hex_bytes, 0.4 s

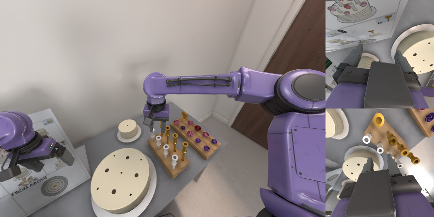R -23 374 317, 0 100 0, 100 0 -6, 42. L -405 420 184, 0 100 0, 98 0 21, 94. Base. Camera 592, 0 63 77, 100 0 0

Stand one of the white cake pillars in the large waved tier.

80D80E9578008008008EA800800800800800800000800800800
